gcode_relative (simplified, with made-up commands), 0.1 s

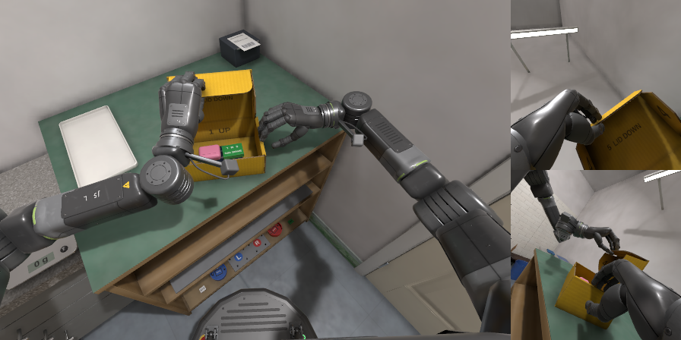R 499 -64 913, -12 72 -68, -2 68 73, 32, tips 15 23 124, 21 70 125, 5 70 125, -13 70 122, -27 72 109. L 526 93 1042, 91 -5 -42, -42 9 -91, 7, tips 17 -37 124, 20 -59 126, 4 -60 127, -12 -56 123, -27 -54 109. Base. Head -2 52. Camera 87 -15 1365, 58 -1 -82, -4 -100 -1

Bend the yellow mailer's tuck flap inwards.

T1 G91 G1 X0.0 Y0.0 Z0.0 A0.0 B0.0 C0.0 S16.9
T2 G91 G1 X-5.1 Y0.4 Z7.3 A-1.0 B1.5 C-0.1 S8.8
T2 M100 (index) 0.0 -0.9 1.0
T2 M100 (middle) 0.2 -1.4 0.7
T2 M100 (ring) -0.2 -2.4 0.3
T2 M100 (little) 0.1 -0.9 0.0
